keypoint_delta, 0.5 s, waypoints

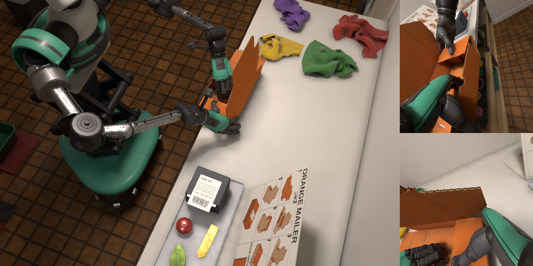R 101 1205 860, 30 55 78, 77 34 -54, 96, tips 16 -8 123, 21 95 127, 3 116 123, -15 131 111, -31 111 98. L 76 1252 1021, 5 100 7, -18 -6 98, 96, tips 15 8 122, 21 -106 124, 4 -106 125, -13 -107 122, -28 -104 102. Base. Camera 2073, 0 84 54, 100 0 0

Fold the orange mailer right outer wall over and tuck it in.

R511502489495471507481496523t500500500i499492501m500500500r499500499l500501499 L502518495494492510491505520t500500500i500500501m500500501r500500500l500500500 B500500500
